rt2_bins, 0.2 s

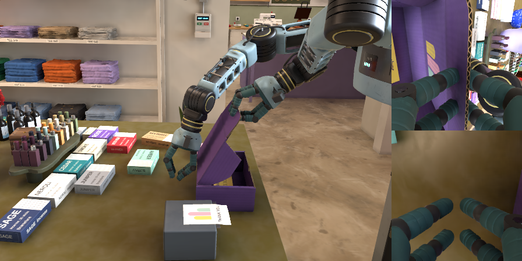R 619 -102 49, 29 9 -95, -95 17 -27, 6, tips 18 -11 131, 19 11 131, -19 11 131, -19 -11 131. L 464 -67 235, 80 -11 -59, 59 -8 81, 0, tips 18 9 130, 19 -4 130, -19 -4 130, -19 9 131. Base. Camera 679 800 512, -12 -93 -35, -99 12 2

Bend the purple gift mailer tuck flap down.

0 128 128 128 128 128 128 242 128 128 128 128 128 128 128 128 128 128 128 128 124 129 125 124 106 128 255 128 128 128 128 128 129 128 127 129 128 128 128 128 128 128
